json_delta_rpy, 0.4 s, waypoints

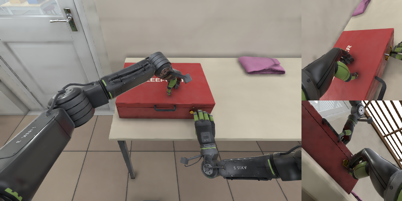R 499 -213 67, 96 -9 -25, 26 25 93, 7, tips 16 35 124, 21 58 125, 3 58 126, -13 53 121, -28 55 109. L 599 -103 137, 2 -1 -100, -81 59 -2, 40, tips 15 -19 125, 21 -74 125, 4 -75 125, -13 -75 122, -27 -77 109. Base. Head 0 48. Camera 99 0 614, 67 0 -74, 0 -100 0

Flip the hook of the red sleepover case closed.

{"right": {"position": {"x": 0.7, "y": -1.1, "z": 4.0}, "rotation": {"roll": -11.6, "pitch": -0.4, "yaw": 0.8}, "grip": 0.00, "thumb": {"thumb_x": 2.1, "thumb_y": 22.5, "thumb_z": -9.5}, "index": {"index_x": -0.6, "index_y": -12.6, "index_z": -4.8}, "middle": {"middle_x": 0.7, "middle_y": -7.7, "middle_z": -3.2}, "ring": {"ring_x": 0.0, "ring_y": -0.1, "ring_z": 0.0}, "little": {"little_x": -0.1, "little_y": -0.1, "little_z": 0.0}}, "left": {"position": {"x": -0.5, "y": 0.4, "z": -12.4}, "rotation": {"roll": -0.2, "pitch": -0.4, "yaw": 0.2}, "grip": 0.27, "thumb": {"thumb_x": 2.9, "thumb_y": -5.9, "thumb_z": -0.1}, "index": {"index_x": 0.0, "index_y": -0.2, "index_z": 0.4}, "middle": {"middle_x": -0.1, "middle_y": -0.8, "middle_z": 0.1}, "ring": {"ring_x": 0.0, "ring_y": 0.6, "ring_z": 0.0}, "little": {"little_x": 0.0, "little_y": -0.2, "little_z": 0.0}}, "base": {"forward": -0.1, "left": 0.0, "turn_left": 0.0}}
